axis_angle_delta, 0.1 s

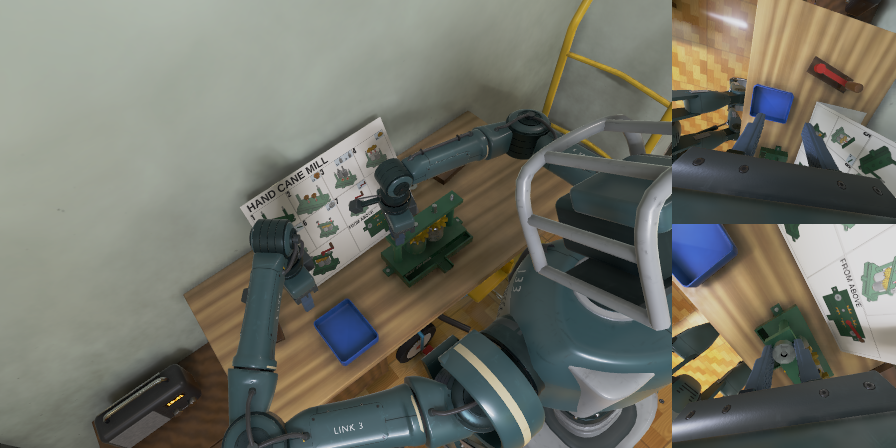R 437 52 153, 0 0 -100, 95 -30 0, 29. L 399 330 256, 0 0 -100, 100 3 0, 52. Base. Camera -23 404 1053, 53 -23 -82, -57 -81 -14

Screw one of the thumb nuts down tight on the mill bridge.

right position: 0.0 0.0 0.0; rotation: 0.00 -0.01 -1.00 28.5; gripper: 2.1
left position: 0.0 0.0 0.0
base: 0.0 0.0 0.0
